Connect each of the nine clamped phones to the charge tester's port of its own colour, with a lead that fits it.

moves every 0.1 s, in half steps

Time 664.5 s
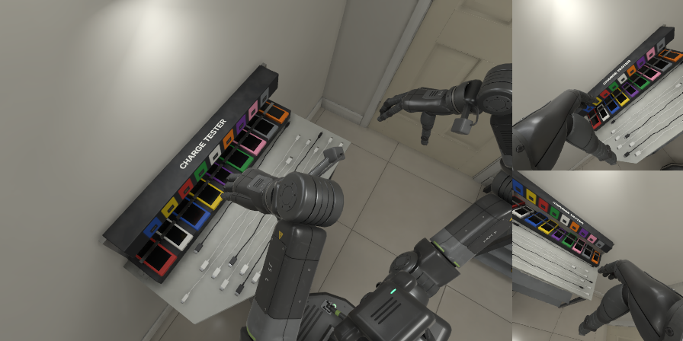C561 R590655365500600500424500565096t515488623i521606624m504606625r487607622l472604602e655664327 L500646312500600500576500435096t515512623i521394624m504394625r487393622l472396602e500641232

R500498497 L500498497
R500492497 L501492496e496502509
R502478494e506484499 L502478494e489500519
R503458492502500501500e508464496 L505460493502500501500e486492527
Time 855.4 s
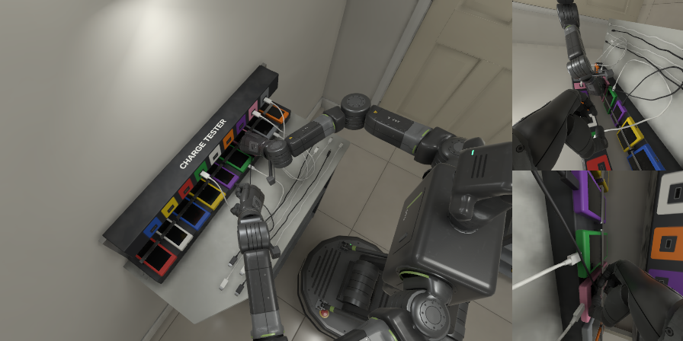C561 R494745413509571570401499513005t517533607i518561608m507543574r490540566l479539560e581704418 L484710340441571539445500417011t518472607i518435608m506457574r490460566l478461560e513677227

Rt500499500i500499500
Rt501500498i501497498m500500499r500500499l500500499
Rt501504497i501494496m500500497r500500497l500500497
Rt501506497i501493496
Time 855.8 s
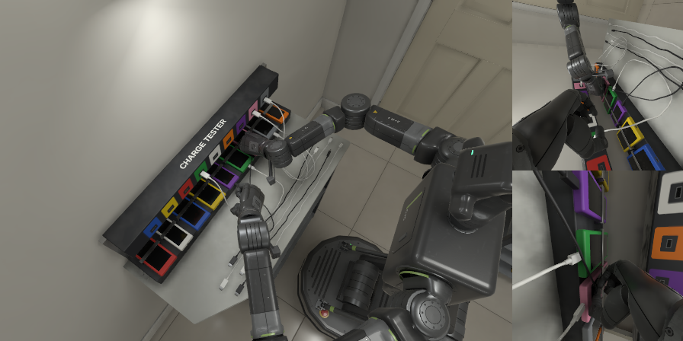C561 R494745413509571570401499513004t518533605i518560607m507543572r490540564l479539558e581704418 L484710340441571539445500417011t518472607i518435608m506457574r490460566l478461560e513677227

Rm500500497r500500497
Rt501506498i502492497m500500497r500500497l501501497
Rm500500497
Rm500500497r500500497
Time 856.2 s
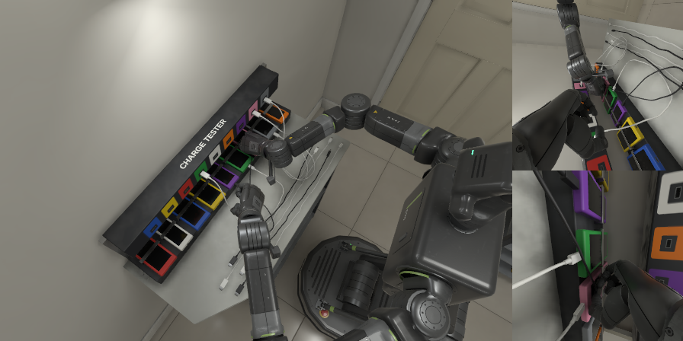C561 R494745413509571570401499513004t518533606i519560607m507543569r490540561l479540555e582704418 L485710340441571539445500417011t518472607i518435608m506457574r490460566l478461560e513677227

R504502500i501492497m500500497r500501497l500500498
R504500495499496498500
R508496489499490498500t500506497m500500497r500501497l500501498
R511494481499482498500
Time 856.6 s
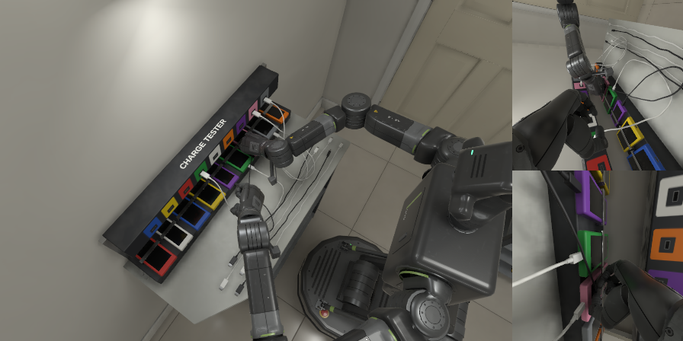C561 R495745412507571570400500509003t518533606i519560608m507543566r490541558l479540552e582704418 L484710340441571539445500417011t518472607i518435608m506457574r490460566l478461560e513677227

R512494476500478500500
R511494474500476500500t500504498i501494497m500501498r500501499l500501499e515492517
R511496474500474500500t499502499i500496498r500502499
R511498477500476500500m500501500r500502500
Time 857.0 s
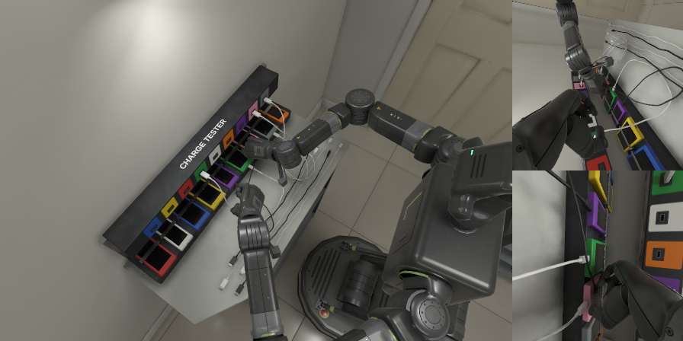C561 R496744407495571571400500493004t518533606i518560608m507544563r490542556l478542551e585702422 L485710340441571539445500417011t518472607i518435608m506457574r490460566l478461560e513677227

R509502478500478500500t500502499r500501501l500500501
R507502483500484500500
hold
hold
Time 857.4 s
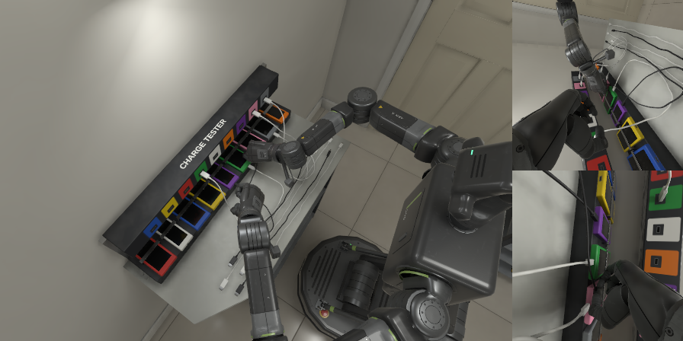C561 R497745405489571570401500484004t518533606i518560608m507545564r490543557l478542552e588703424 L484710340441571539445500417011t518472607i518435608m506457574r490460566l478461560e513677227

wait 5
R501498502
hold
hold
hold
Rt499501499m500500501r500499501
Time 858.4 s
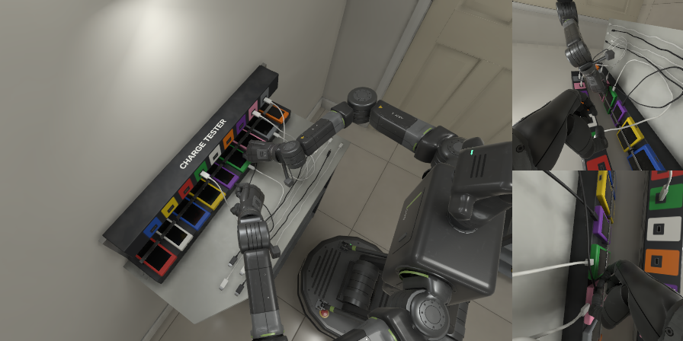C561 R496745405489571570401500484004t518533606i518560608m507545564r490543557l478542552e588703424 L484710340441571539445500417011t518472607i518435608m506457574r490460566l478461560e513677227

R504500500i501497498m500500502l501499501
Rt499500500r500499502
R503502501m500499502l501499502
R503504501
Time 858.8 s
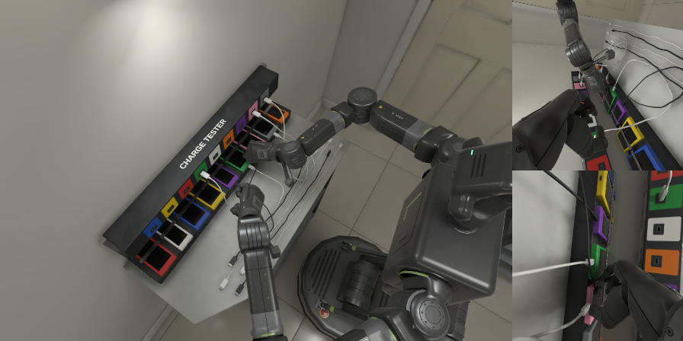C561 R497745405489571570401500484005t517533606i518560608m507544566r490542559l479540554e588703424 L485710340441571539445500417011t518472607i518435608m506457574r490460566l478461560e513677227

hold
R503506501
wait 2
R503504501i500498500m500500501
R503502501i500499500
Rt500499500i500501500m500500499
Rt500498500m500500499
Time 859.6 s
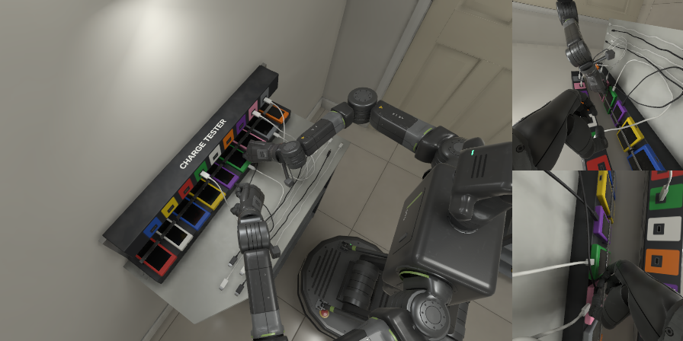C561 R497745405489571570401500484005t517532606i518560607m507544567r490542560l479540554e588703424 L484710340441571539445500417011t518472607i518435608m506457574r490460566l478461560e513677227

R503504501t500497500i500502500
Ri500503500
hold
R502504499i500503501
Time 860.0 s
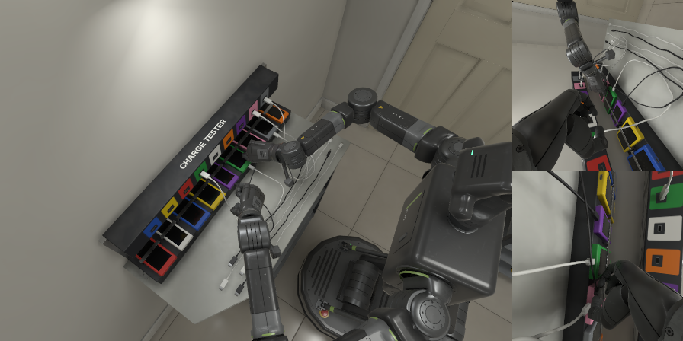C561 R497745405489571570401500484008t517529606i518561606m507544567r490542560l479540554e588703424 L485710340441571539445500417011t518472607i518435608m506457574r490460566l478461560e513677227

hold
hold
Ri499503502
Rt500502500i499501503m499500508r500499506l500499505
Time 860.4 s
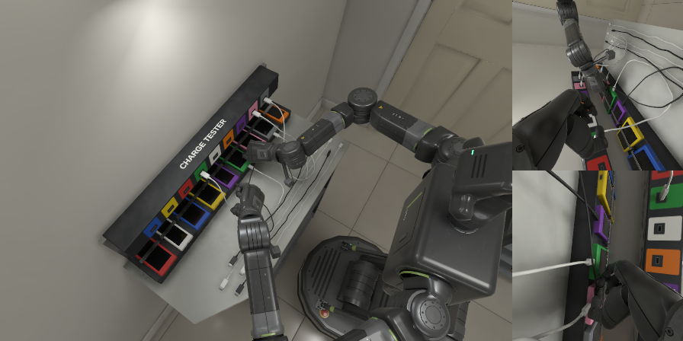C561 R497745405489571570401500484008t517529606i518562606m507543567r490542560l479540554e588703424 L485710340441571539445500417011t518472607i518435608m506457574r490460566l478461560e513677227

R502500499t500505500i500498502
R503496501i499501501
R504494504t500505500i500501500
R504494504
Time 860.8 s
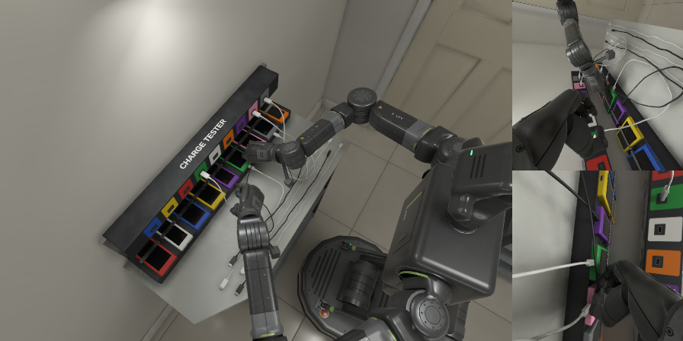C561 R496745405489571570401501484004t517534606i518563608m506543574r490541566l479539559e588703423 L484710340441571539445500417011t518472607i518435608m506457574r490460566l478461560e513677227

Rt500498500i500499500
Rt500499499i500496499m500500498r500500499l500500499
R502498499m500500497r500500497l500500497
R503498496t501501499i501496499m500500497l501500497
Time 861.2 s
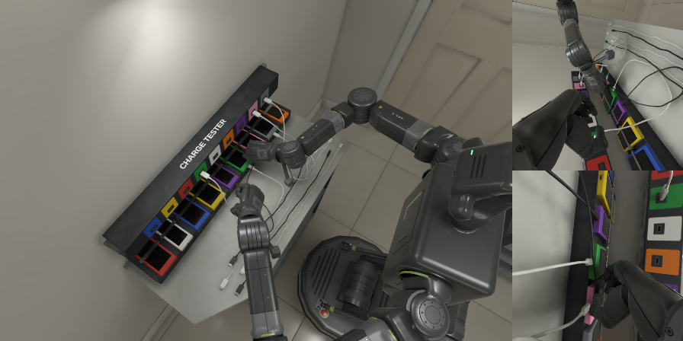C561 R497745405489571570401500484004t517533606i518561607m506543572r490541564l478539558e588703424 L484710340441571539445500417011t518472607i518435608m506457574r490460566l478461560e513677227

R504498494t500501499m500500497r500500497
R504498494t500502499m500500497r500500497l500501498
R504500494r500501498
Rm500500498
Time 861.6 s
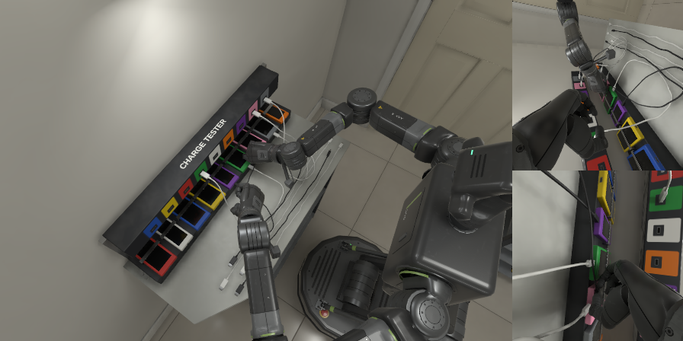C561 R497745404489571570401500484004t517533606i519561607m506543569r490541561l478540555e587703423 L485710340441571539445500417011t518472607i518435608m506457574r490460566l478461560e513677227

R504502498
R502502499
hold
hold
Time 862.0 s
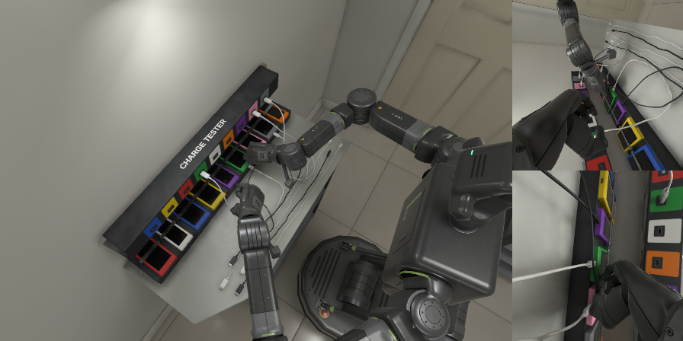C561 R497745404489571570401500484004t517533606i518561607m506543568r490541561l478540555e587703423 L485710340441571539445500417011t518472607i518435608m506457574r490460566l478461560e513677227

R503500501
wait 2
R503496501t500501500i500499500
R501492502t500501500i500499500
R501492506t500499500i500501500
R500492509t500498500i500502500
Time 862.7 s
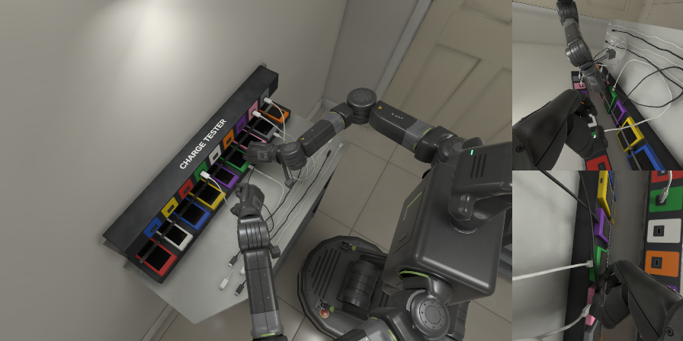C561 R497745404489571570401500484004t517533606i518561608m506543568r490541561l478540555e587703423 L484710340441571539445500417011t518472607i518435608m506457574r490460566l478461560e513677227

R502498508t500497500i500503500
R501502506m500500501r500500501l500500501
Rt500498500m500500504r500500502l500499502
Ri499501500l501499503
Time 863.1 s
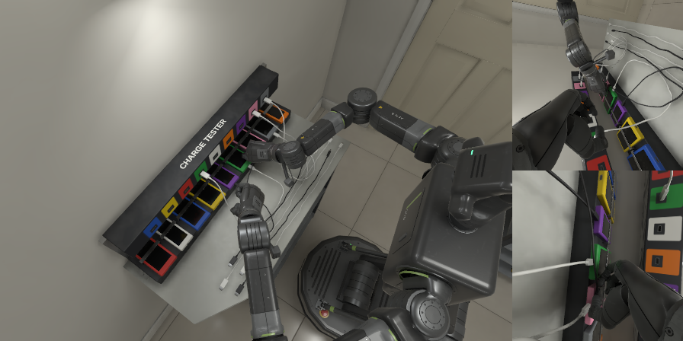C561 R497745405489571570401500484008t517531606i518563608m506543569r490541561l478540555e588703424 L485710340441571539445500417011t518472607i518435608m506457574r490460566l478461560e513677227

R504500503m500500503r500500502
hold
Rr500499501l500500501
Rt500504500m500500502r500499503l500500502
hold
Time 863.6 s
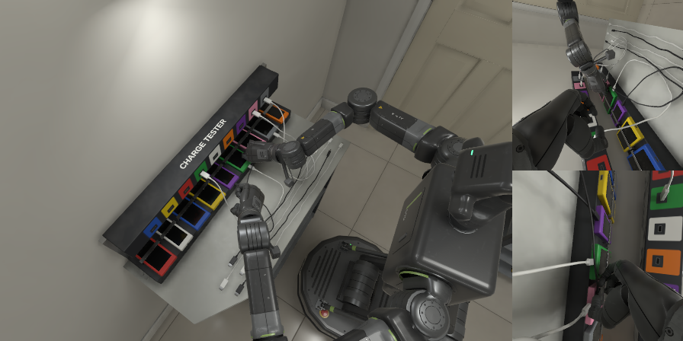C561 R497745405489571570401500484007t517532606i518564607m506543573r491540565l479539559e588703424 L484710340441571539445500417011t518472607i518435608m506457574r490460566l478461560e513677227

Rl500500501
Rt500502500
hold
hold
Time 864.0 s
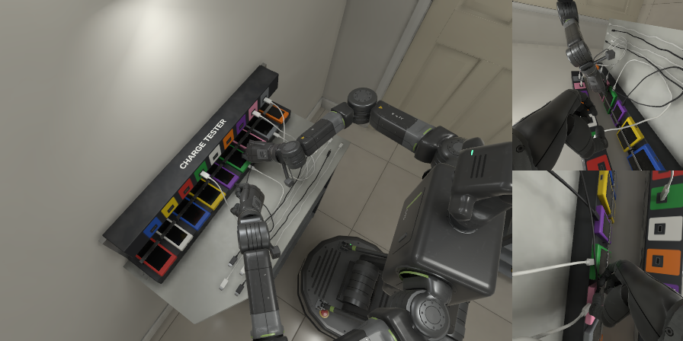C561 R497745405489571570401500484005t517534605i518564607m506543574r491540566l479539560e588703424 L484710340441571539445500417011t518472607i518435608m506457574r490460566l478461560e513677227

Rt500499499i500498499r500500499
Rt501500499i501496499m500500498r499500497l500500498
Rm500500497
Rt500501500m500500497r500500497l501500497
Rt500501500i500497499m500500497r500501497
R504498503i500497499l500501498
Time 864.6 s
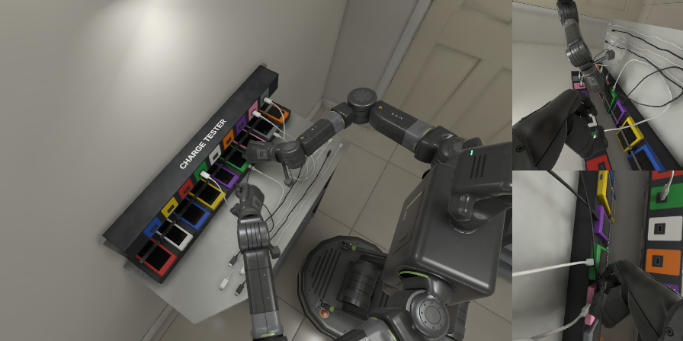C561 R496745405489571570401500484004t518534605i518563607m506543570r490541562l479539557e588703424 L484710340441571539445500417011t518472607i518435608m506457574r490460566l478461560e513677227

R504496500m500501498
R504494498t500501500l500501499
R504494495
R504494494t500503499i500497500m500500499r500500499l501500499
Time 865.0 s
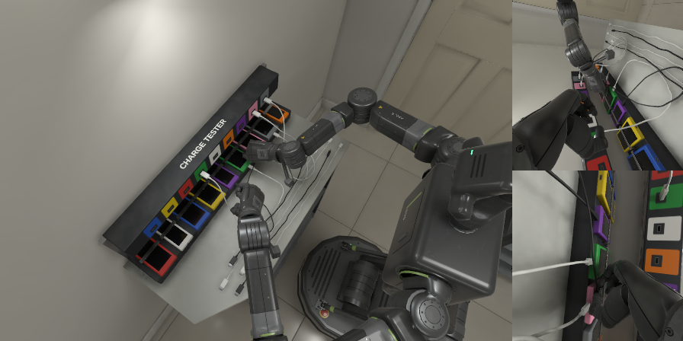C561 R497745405489571570401500484004t518534606i518562607m506544568r490541561l479540555e588703424 L485710340441571539445500417011t518472607i518435608m506457574r490460566l478461560e513677227

R503496492t500504498i501496499
R504498494t500505498m500500498r500501498l500500498
R502500495t500506497i501494497m500500498r500501498
Rm500500497r500501498l500501498
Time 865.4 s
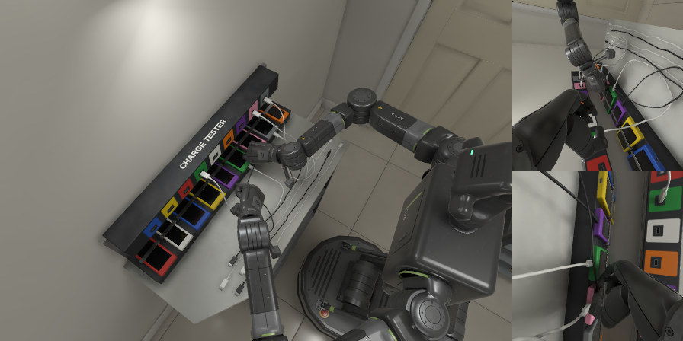C561 R497745404489571570401500484003t518534606i518562607m506544566r490542559l478540554e588703423 L484710340441571539445500417011t518472607i518435608m506457574r490460566l478461560e513677227

Rt501507497i501493497m500501498r500501498l500501498
R503498501m500501498r500501498
Rm500501498
Rt500506497i501495498m500500499l500500499
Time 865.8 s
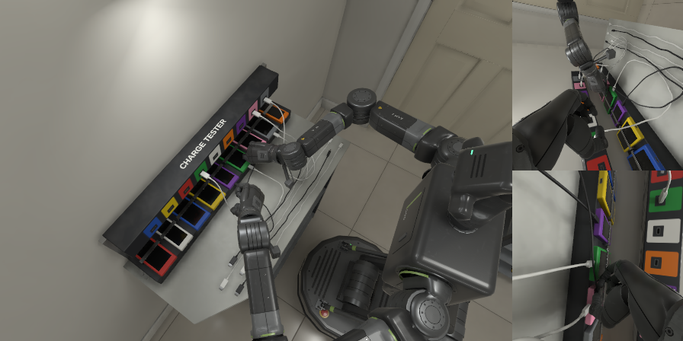C561 R497745404489571570401500484004t518534606i518561607m506545563r490543557l478541552e587703423 L484710340441571539445500417011t518472607i518435608m506457574r490460566l478461560e513677227

Rt500502499i500498499l501500500
R503500501t500499500i500501500m500499501r500500501l500500501
Rt500498500i500502500l500500501
Rt500497500m500500501
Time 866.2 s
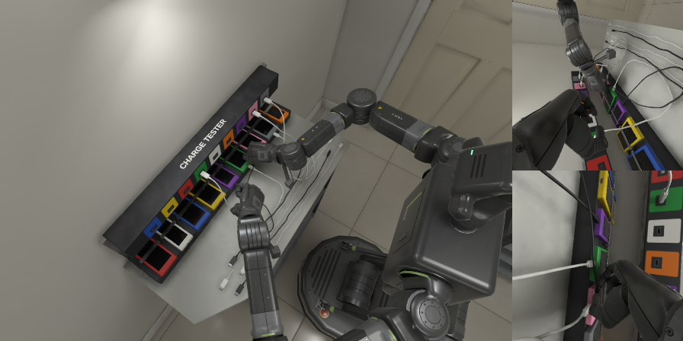C561 R497745404489571570401500484005t518533606i518563607m506544564r490543558l478541552e587704423 L484710340441571539445500417011t518472607i518435608m506457574r490460566l478461560e513677227

Rm500500502r500499501l500499501
Rt500498500m500500506r500498504l501499503
Rt500498500m500500506r500500504l500500503
R502500499m500500506r500500504l501499505
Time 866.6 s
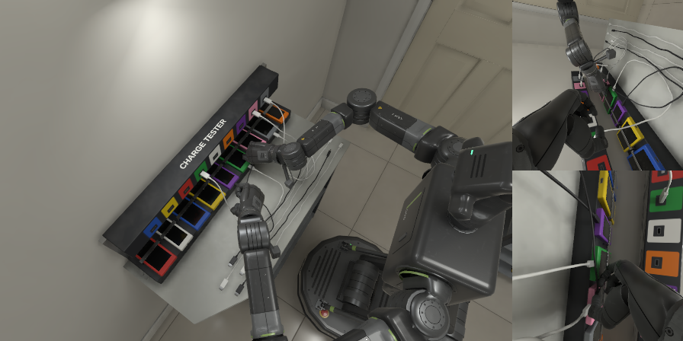C561 R497745404489571570401500484008t518531606i518563608m506544570r490542561l478541555e587704423 L484710340441571539445500417011t518472607i518435608m506457574r490460566l478461560e513677227

Rm500500504r500500503
R502502499m500499503
Rm500500502r500500502
Ri499501500m500500501r500500502l500500501
R503500501r500499501
Rr500499501
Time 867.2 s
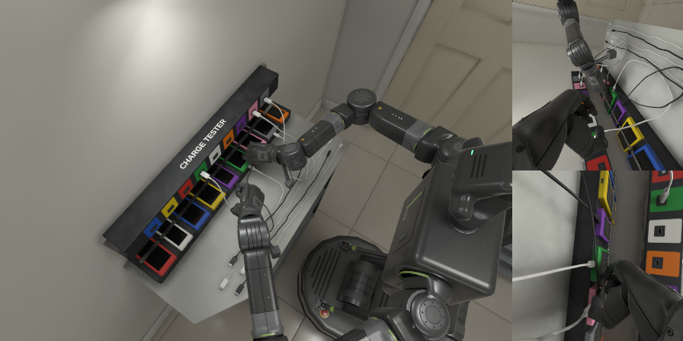C561 R497746404489571570401500484009t518530606i518564607m506544574r490541565l479540559e587704423 L485710340441571539445500417011t518472607i518435608m506457574r490460566l478461560e513677227

hold
R503494501
R503484501
R503472501i500501501e500480504
R502464499
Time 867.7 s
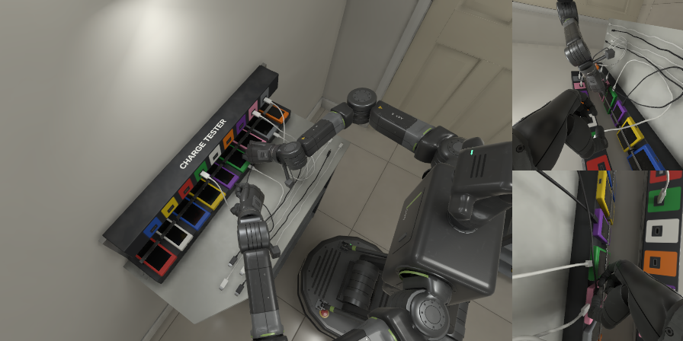C561 R497744404489571570401500484009t518530606i518564608m506544574r490540566l479540559e587703423 L484710340441571539445500417011t518472607i518435608m506457574r490460566l478461560e513677227

R502466499500498500500
R502470499i500499500
R503478501
R503486501m500500501
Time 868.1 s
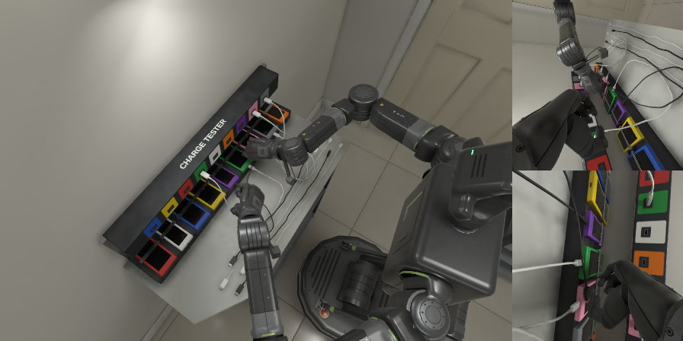C561 R497738403488571570401500483009t518530606i518564608m506544574r490540566l479540559e587699424 L485710340441571539445500417011t518472607i518435608m506457574r490460566l478461560e513677227

hold
hold
hold
R502502504499512503500t500498500i500502499
R500506504499524503500
